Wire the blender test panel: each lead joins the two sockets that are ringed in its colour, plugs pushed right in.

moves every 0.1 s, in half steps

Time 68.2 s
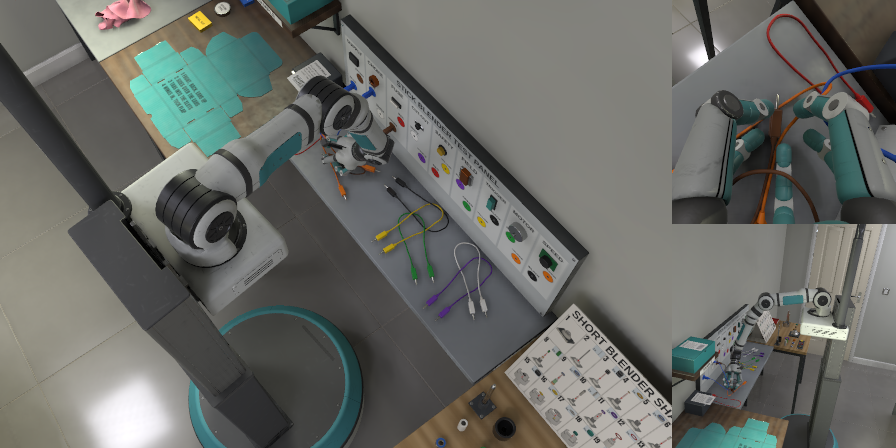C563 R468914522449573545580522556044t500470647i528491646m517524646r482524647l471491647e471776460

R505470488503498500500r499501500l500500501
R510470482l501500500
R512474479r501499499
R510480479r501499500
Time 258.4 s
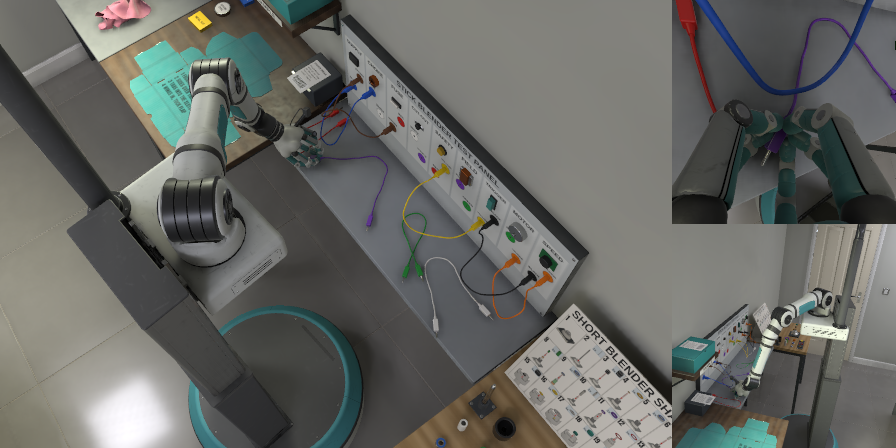C563 R453916521568573492466521408016t500485642i511496641m508511641r492517644l483490643e412779481

Rt500487504i515495505m509511505r490508503l486500503
Rt500489503i513496504m508510504r492506502l490501502
Rt500493502i509497503m505506503l496501502
Rm503504501r496502501l497501502
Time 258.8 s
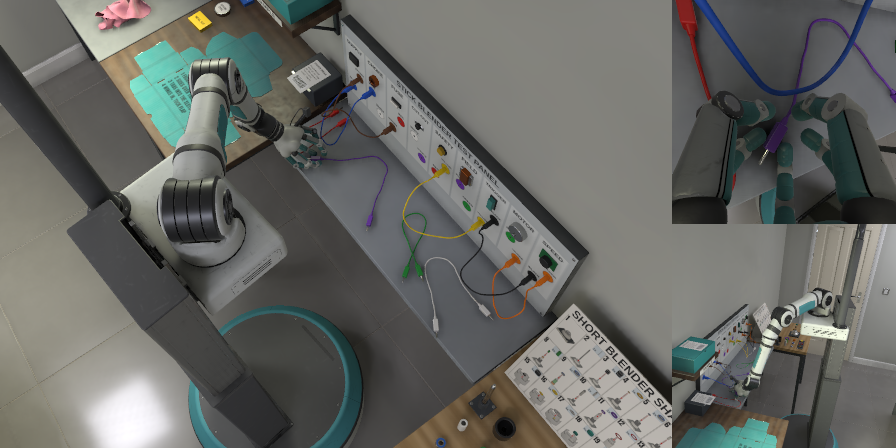C563 R453916521568573492466521408039t500471646i526491645m516522646r485523645l474490645e412778481

Rt500498501l496501502
Rr496502502
Ri501500501r495503502l495501502
R500498497l494501502
Rr495503502
R500498497r495503502l494501502
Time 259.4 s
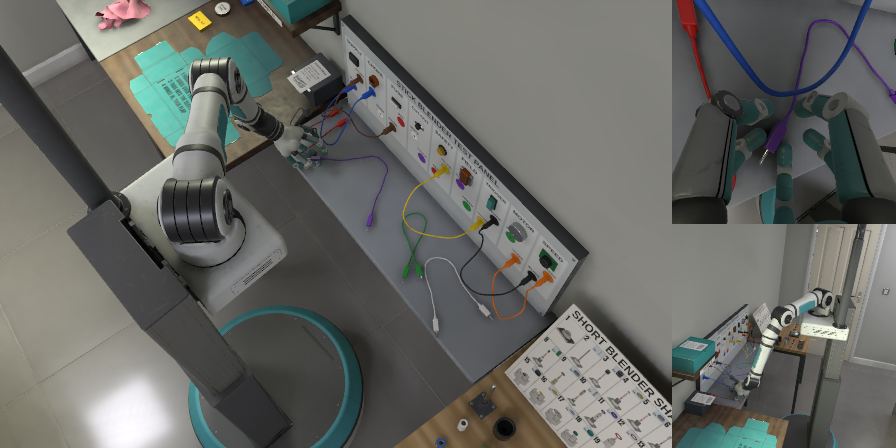C563 R453915521568573492466521408043t500470647i529491647m517524646r484524646l473491646e412778481

Rr495503502l494500502
R501498496
R501496496
R500496497r496503501l495500501
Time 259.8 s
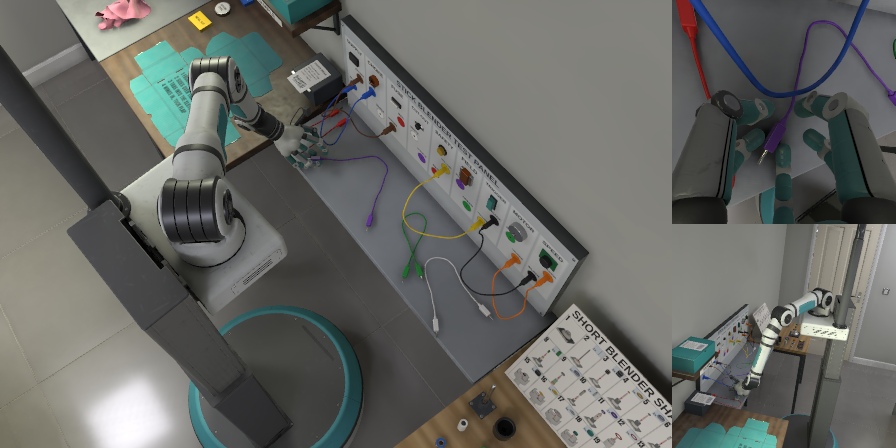C563 R454915521568573492466521408044t500470647i529491647m517524646r481524647l471491647e412777481

R500490497
R498482496
R498474499r501500500l500499500
R500470497r503498499l503499499
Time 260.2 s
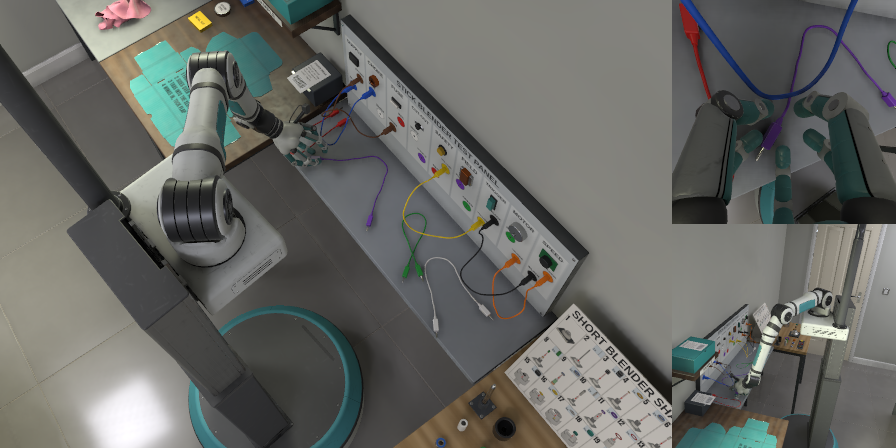C563 R453911521568573492467521408046t500470647i528491647m517524646r480526647l468491648e412774481

R501472498
Rl503500499
hold
hold
hold
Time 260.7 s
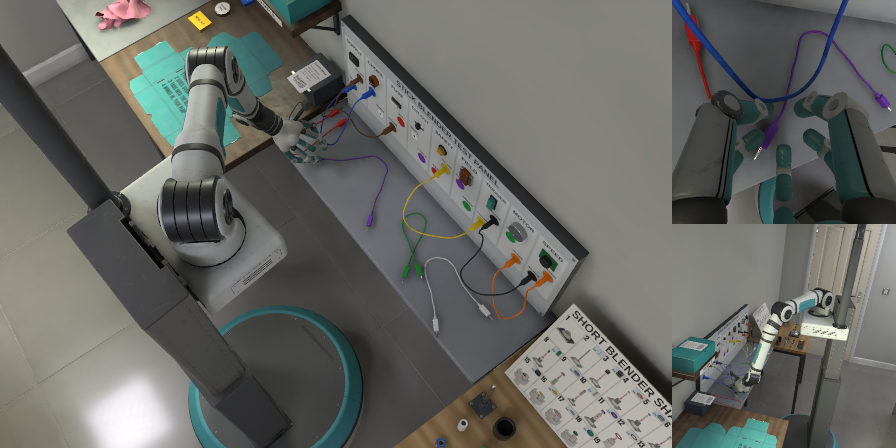C563 R453909521568573492466521408044t500470647i528491647m517524646r482524647l471490647e412771482

R500480494498504499500
R502458491500508497500
R505434491500512497500
R507418488498516496500
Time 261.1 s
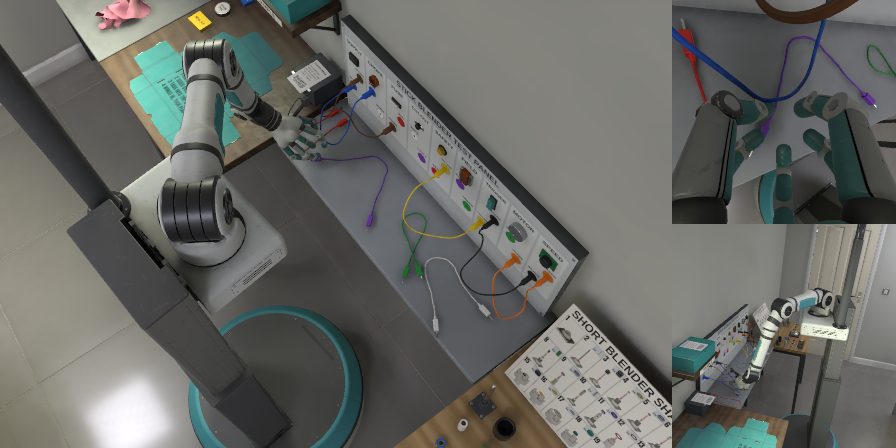C563 R454901520569572488462521410044t500470647i528491647m517524646r482524647l471491647e412764482

R506404487498520493500
R507396485498522493500
R507392485498524493500
R511394483497524495500
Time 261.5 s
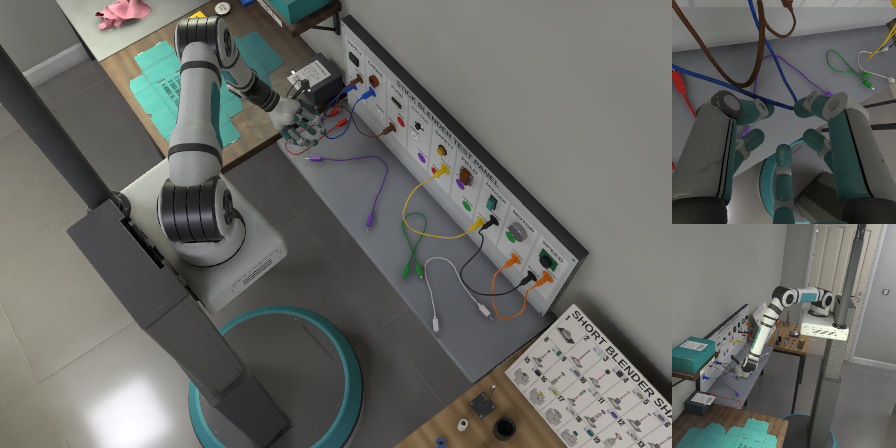C563 R455879517569569477450523417044t500470647i528491647m517524646r482524647l471491647e413747481

R515404479497524495500
R519418474497526495500
R528440466498530496500
R539462457500532497500
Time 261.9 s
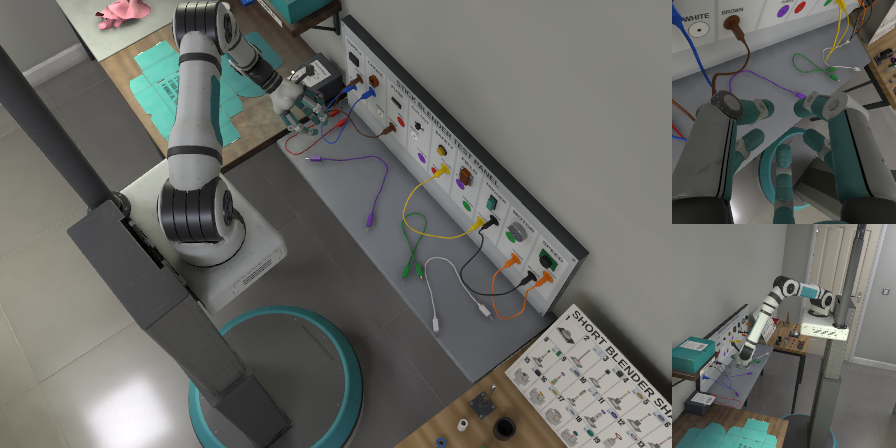C563 R460862511565566463435523427044t500470647i528491647m517524646r482524647l471491647e417735478

R548480449498534499500
R553492443498536499500
R555498441498536499500
R554498439500536500500
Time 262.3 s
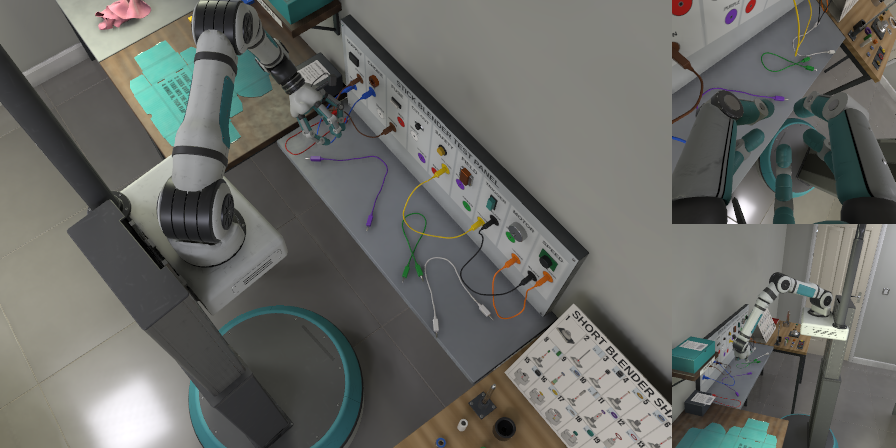C563 R470860500554565447419523447044t500470647i528491647m517524646r482524647l471491647e428734477

R554498439500536500500
R556498440500536500500
R555500441500536500500
R553504443500536500500
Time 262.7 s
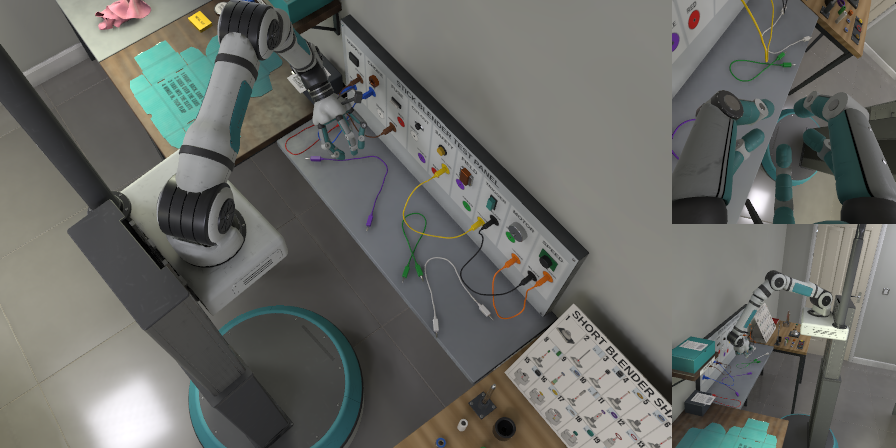C563 R482860487537566434407523471044t500470647i528491647m517524646r482524647l471491647e441734473

R548516449503534500500
R540534455507532501500
R530558465512528502500
R523578472514526502500
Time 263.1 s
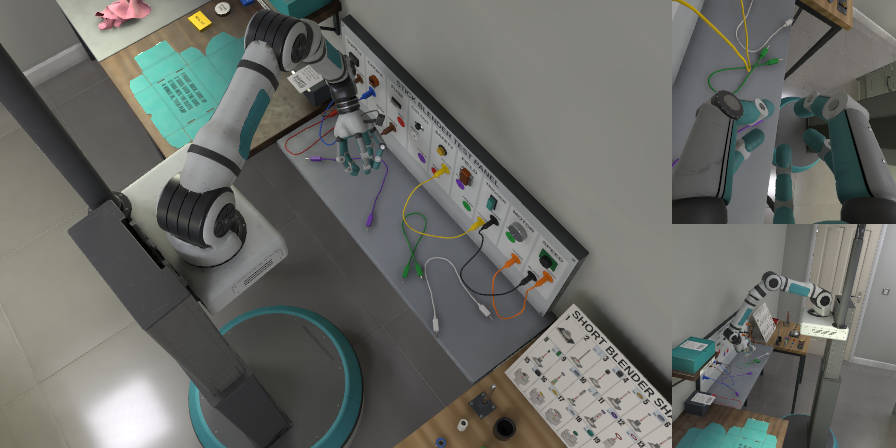C563 R490866478522568430403523492044t500470647i528491647m517524646r482524647l471490647e453739470

R516590477516524503500
R513596482516524503500
R510596482516520503500
R510592482514516502500
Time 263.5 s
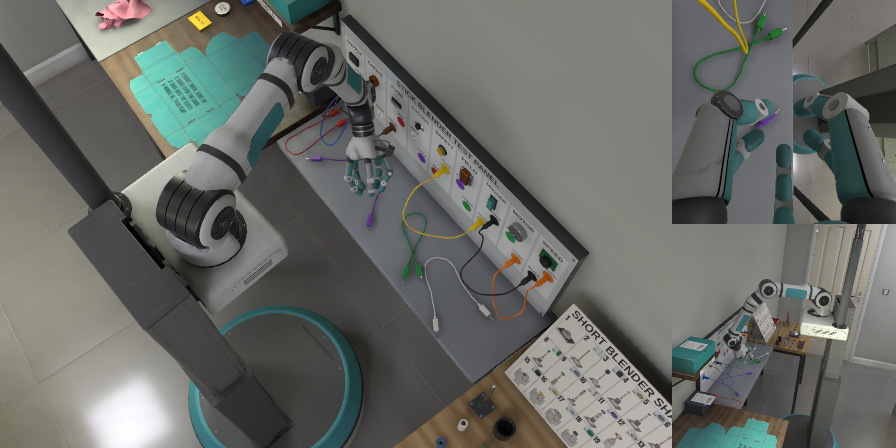C563 R493889474506577436403520514044t500470647i528491647m517524646r482524647l471490647e461753468

R506580484510510501500
R503568484507506501500
R500550487
R501534490
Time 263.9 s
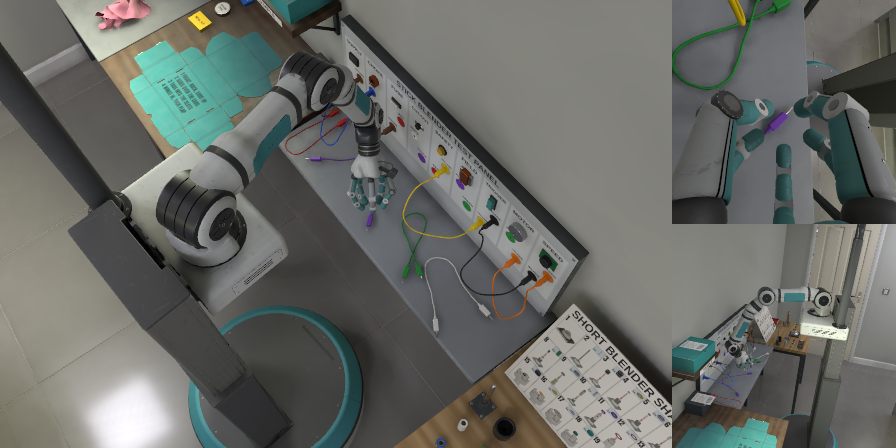C563 R494903471502580439404518521044t500470647i528491647m517524646r482524647l471490647e464765467

R500516494
R500504497
hold
hold
R496506492
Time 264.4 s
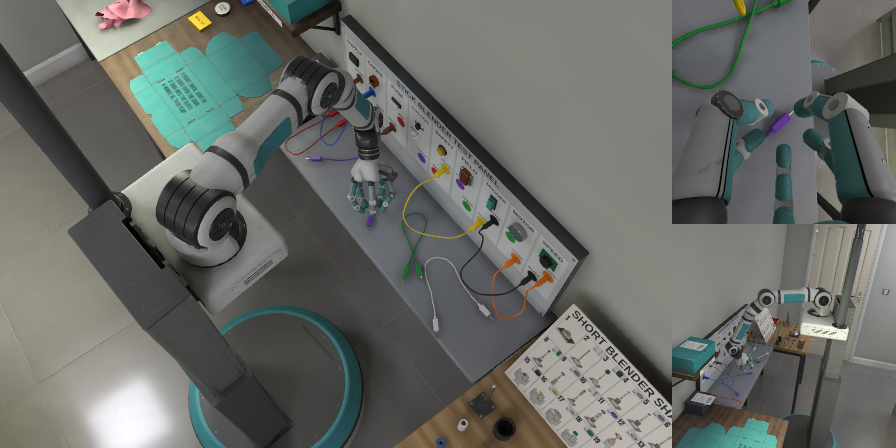C563 R494906471502580440404519521044t500470647i528491647m517524646r482524647l471490647e464767467

R494514485
R494522479
R494526479
R493526484
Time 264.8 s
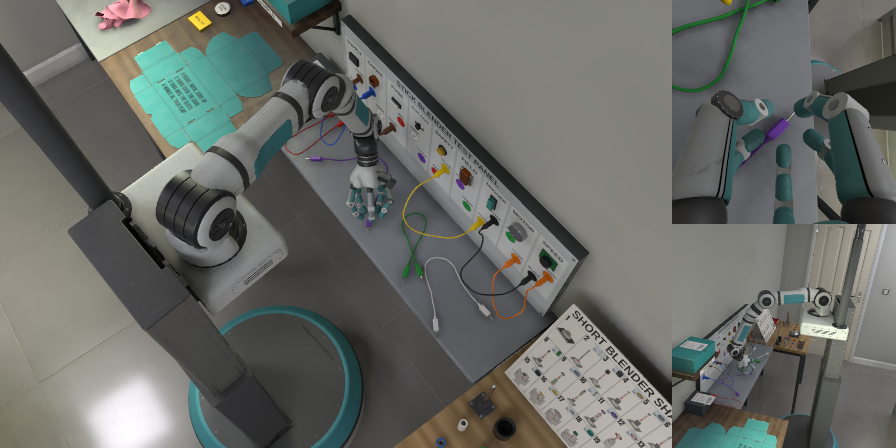C563 R493911468502580440404519521044t500470647i528491647m517524646r482524647l471490647e465771466

R495524488
R499518492
R501512496
R501504498
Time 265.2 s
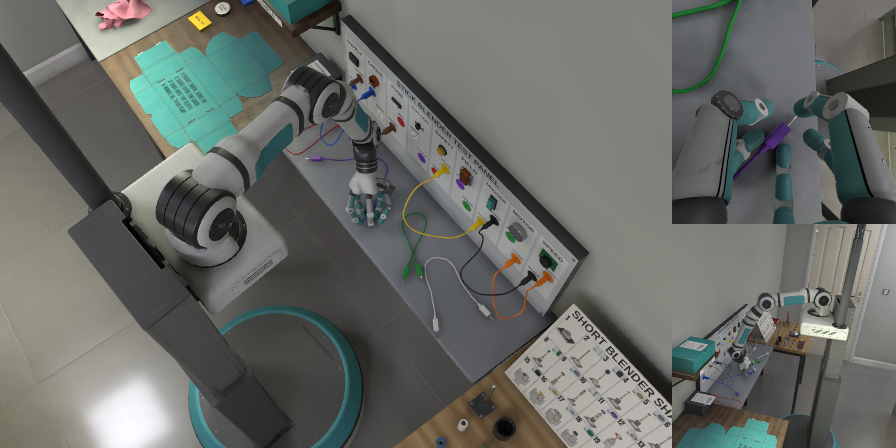C563 R492916466502580440404519521043t500470647i528491647m517524646r483524646l472491646e465774466

R500500497
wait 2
R500502497t500504500i496501500m499498501r501498501l502501501
R500506497t500507500i493502500m497495501r503495501l506502501
Rt500510500i490503500m495493500r505492500l508503500
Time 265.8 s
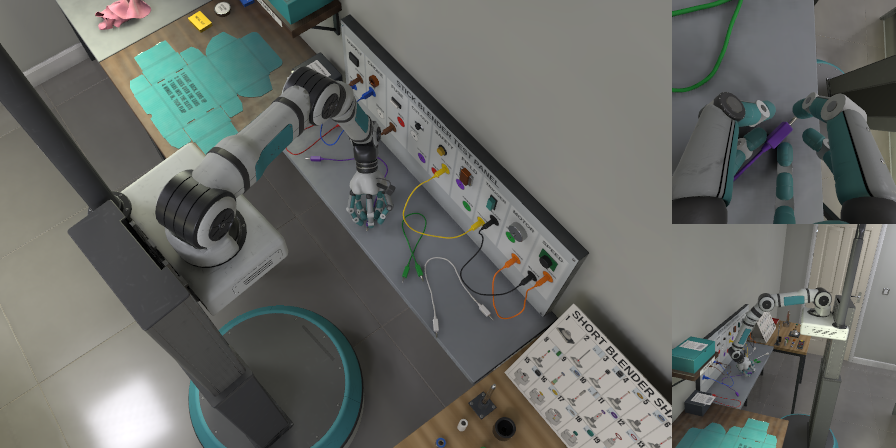C563 R492916466502580440404519521038t500474647i526491647m517523647r486522646l475491646e464775466

Rt500505500i495502500m496495500r502496500l504502500
Rt500505500i494502500m496495500r502495500l504503500
Rt500502499i496502498m498497499r501496499l503502499
Rt500510495i485505492m491488492r508487493l514506493
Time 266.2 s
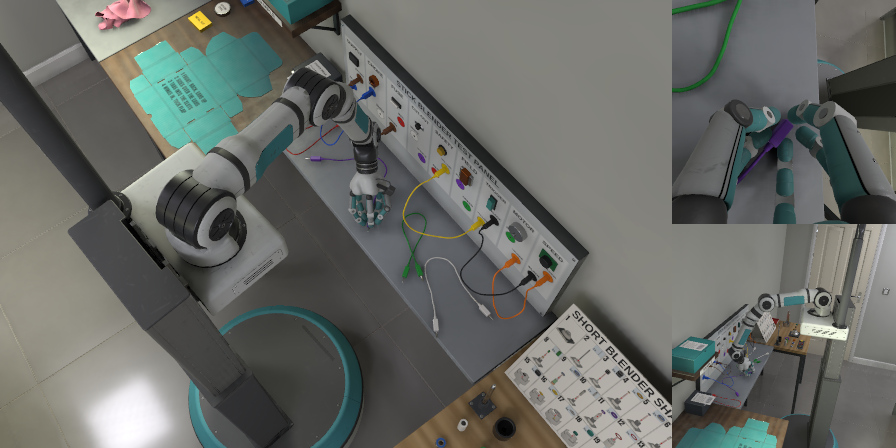C563 R492917466502580440404519521024t500481647i518494647m512516647r489518647l480492647e464776465

R500498497500498500500t500517489i476508483m485480483r514478483l524509483
R500498497t500518488i476508482m485480482r514477481l526511481
Rt500509494i487504490m491488490r507482487l517511487
Rt500512492i483506487m489485487r510478483l521513483
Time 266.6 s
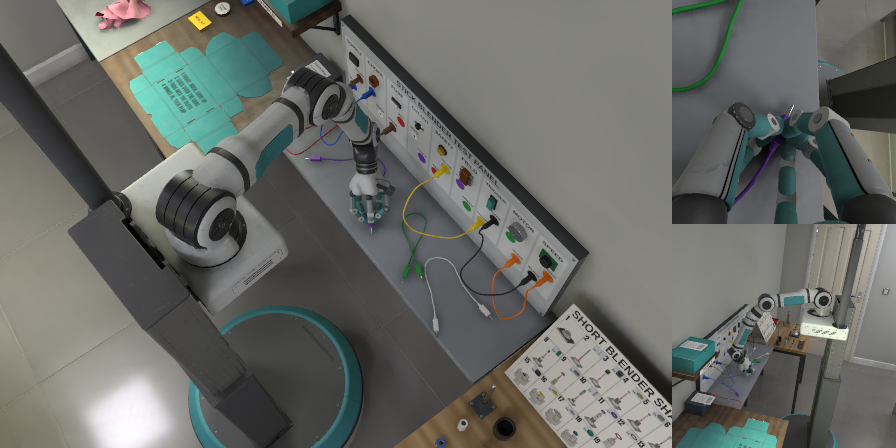C563 R492917466503580440404519520007t500489641i507498639m506508640r496513643l488491643e464775466

Rt500513491i482506486m488483485r511477481l523514481
Rt500514491i482506485
hold
R500490500
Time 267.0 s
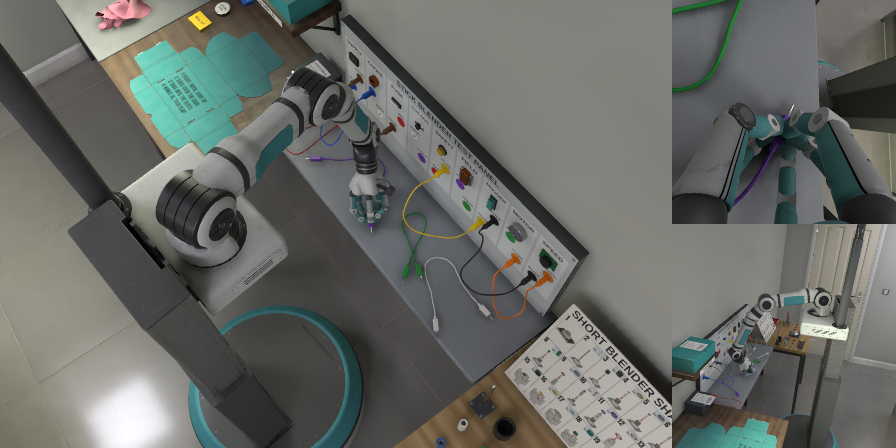C563 R492917466503580440404519520006t500490641i506498639m506508640r496513642l489491642e464775466

R499478502t500508494i488504491m492488490r507482487l517512487
R499464504498498499500t500506496i491503494m493490493r506484490l514511490
R499454504496496499500r506484489l514511489
R499446502490490499500i490503493
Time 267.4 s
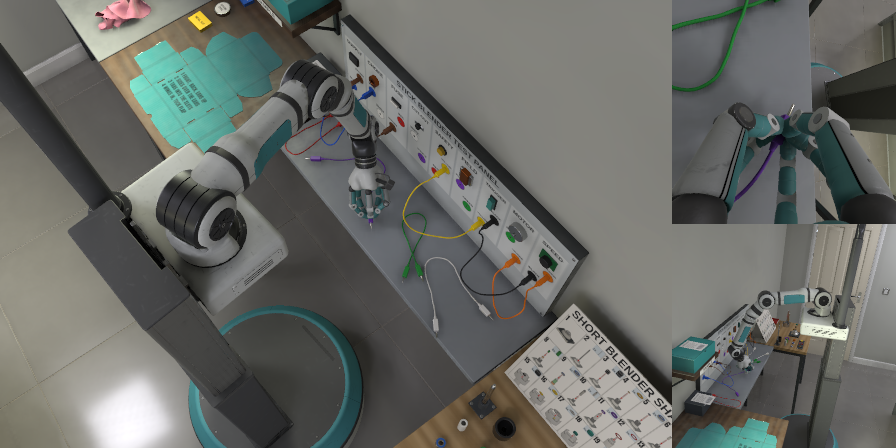C563 R492910467504579439404519518007t500489641i507498640m506508640r496514643l488491643e464769467

R498438499484486497500m493490492
R500430494481480497500
R501424493480476496500t500508494i488504491m492489490r507482487l516512487
R505418488481474497500t500510494i487504490m491487490r508481486l518512486
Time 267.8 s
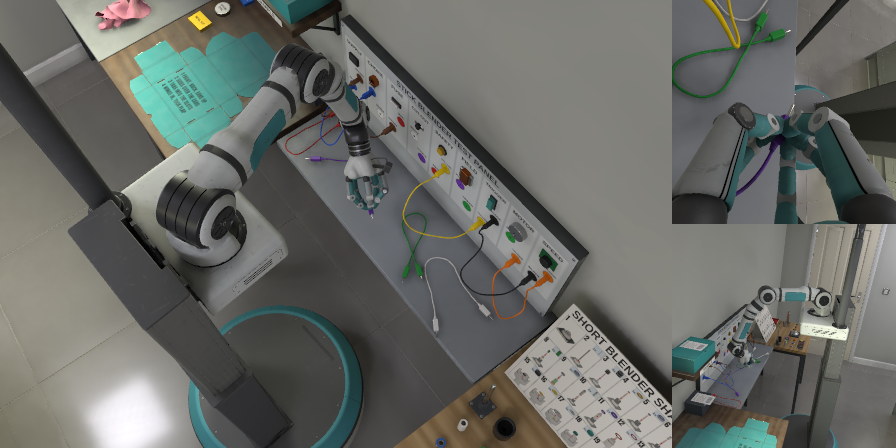C563 R492895467515570431403523502007t500489641i507498640m506508640r496513643l488491643e460760470

R506412487486474498500t500511493i486505489m490486489r509479485l519513485
R510406482493472499500t500512492i484505487m490485487r510478483l520513483
R513402482498472499500t500513490i482506485m488483484r511476480l523514480
R515404482498472499500
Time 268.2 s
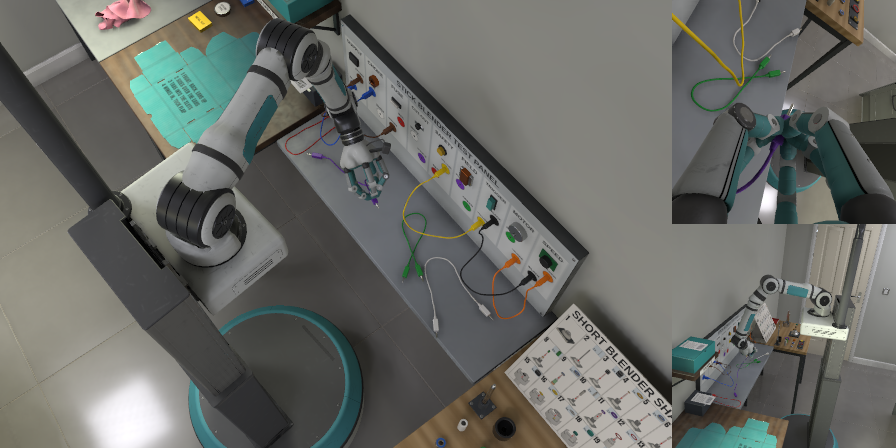C563 R495875464530566431405523480006t500490641i506498639m506508640r496513643l488491643e456741469

R518414481498470499500
R524434481498468499500t500513491
R530454483500468500500
R535474483499466502500
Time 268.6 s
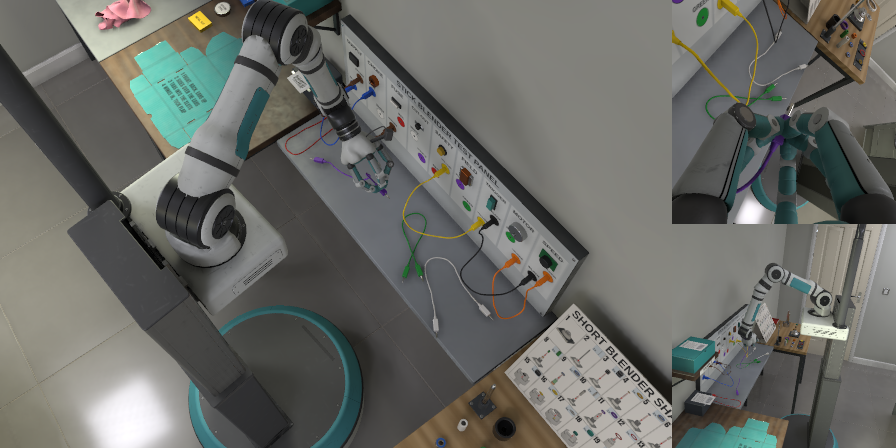C563 R500861461546566440412524459006t500490641i506498639m506508640r496513643l489491643e453725464

R538488482498466499500
R540498484498464499500
R540498484500464500500
R537498484500464500500
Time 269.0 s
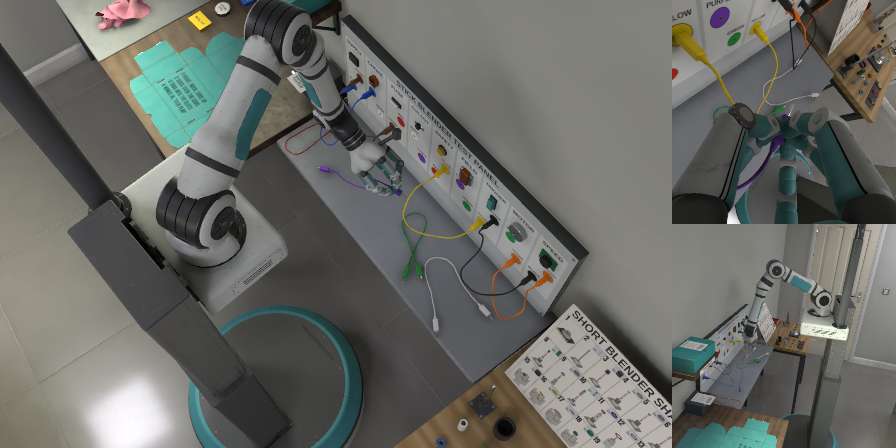C563 R510860458560565454426523437006t500490641i506498639m506508640r496513643l489491643e456721461

R536498486499464502500
R532500487496466502500
R527500489493466502500
R521500491490466502500
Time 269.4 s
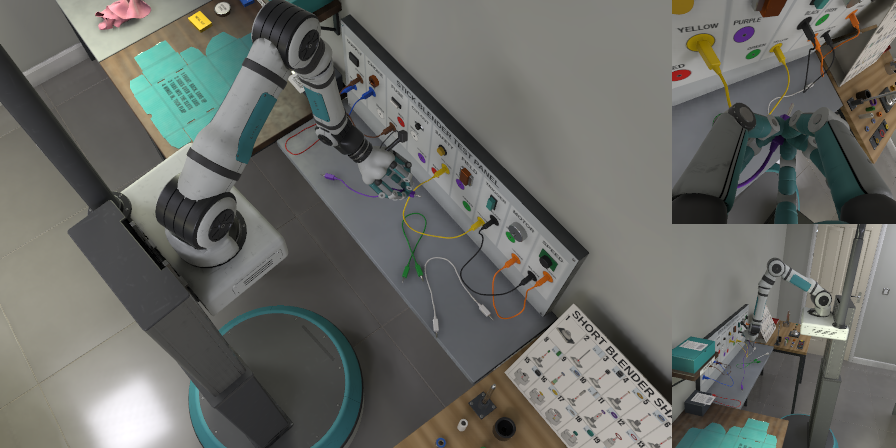C563 R517860456569565469445519419006t500490641i506498639m506508640r496513643l489491643e460720457

R518498494490466502500
R518498494489466501500l523515481
R518498491487466503500
R518500491487466503500
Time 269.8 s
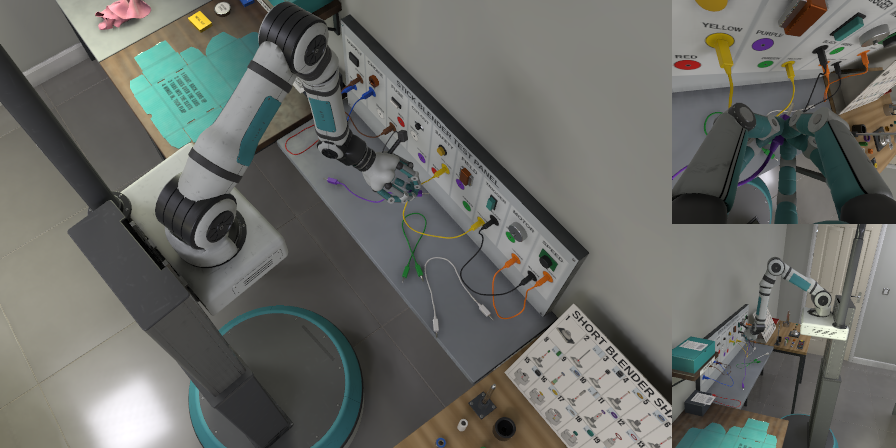C563 R521860456574564481467511406006t500490641i506498639m506508640r496513643l489491643e464719454

R518500491489466504500
R516500493489468504500
R518498494487468503500
R518498494487466503500
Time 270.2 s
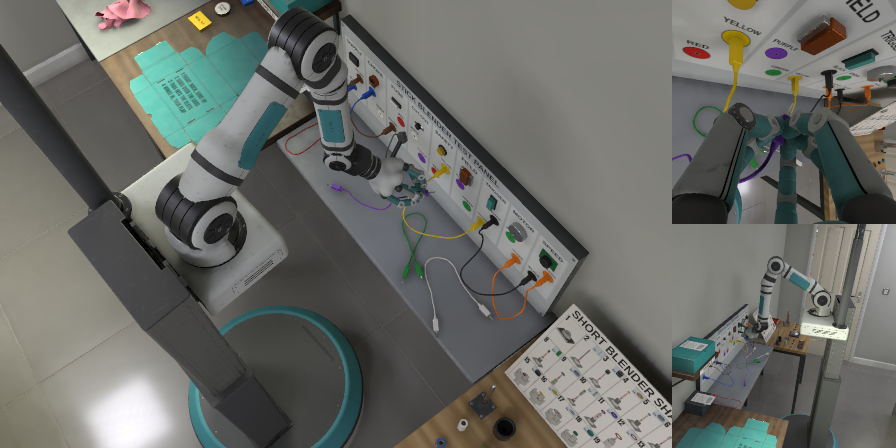C563 R525860455576565494491501400006t500490641i506498639m506508640r497513643l489491643e468719449

R519498493489466504500r510476480
R518498491490466502500
R519498493489466501500
R521500494487468503500
